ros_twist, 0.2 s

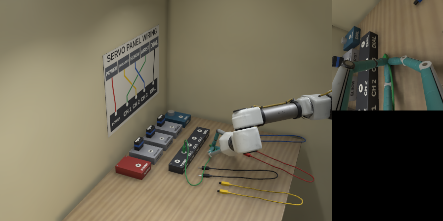R 598 -588 778, 41 -71 -57, -28 50 -82, 1, tips 0 -6 199, 6 4 199, -6 4 199. Base. Camera 503 700 1587, 19 -87 -46, -97 -22 1

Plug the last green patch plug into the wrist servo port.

twist: {linear: {x: 0.000, y: 0.000, z: 0.000}, angular: {x: 0.00, y: 0.00, z: 0.00}}
gripper: {position: 0.001}
thumb: {thumb_x: 0.000, thumb_y: 0.011, thumb_z: -0.005}
index: {index_x: 0.001, index_y: -0.013, index_z: -0.003}
middle: {middle_x: 0.004, middle_y: -0.006, middle_z: 0.000}
cmd_vel: {linear: {x: 0.000, y: 0.000}, angular: {z: 0.00}}
